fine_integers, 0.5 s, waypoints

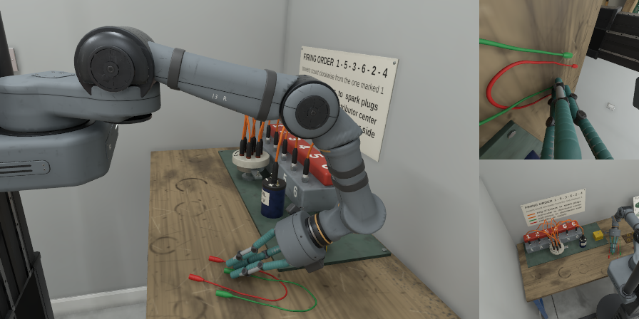R 392 -40 20, -70 38 -61, -68 -61 40, 14. Base. Camera 237 -613 515, 24 90 -37, 97 -25 3
39163,-3954,2012,24496,-13757,-13812,1411,0,0,0

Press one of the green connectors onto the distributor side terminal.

38627,-1836,6620,25107,-13650,-13358,757,0,24,-1
